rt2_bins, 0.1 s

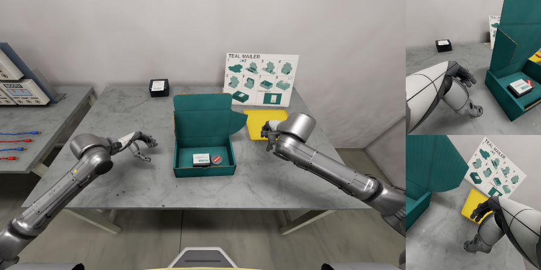R 572 -277 117, -1 0 -100, 100 -10 -1, 59, tips 12 13 134, 25 88 136, 7 88 135, -11 44 71. L 529 221 105, -4 -57 -82, -100 6 0, 60, tips 12 -13 134, 25 -89 136, 6 -89 135, -12 -89 131. Base. Head 0 49. Camera 132 0 670, 65 0 -76, 0 -100 0

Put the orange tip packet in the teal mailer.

0 138 112 126 127 129 122 108 128 128 128 128 128 128 128 128 128 128 128 128 128 128 128 128 128 128 107 128 128 128 128 128 128 128 128 128 128 128 128 128 128 128 128 128
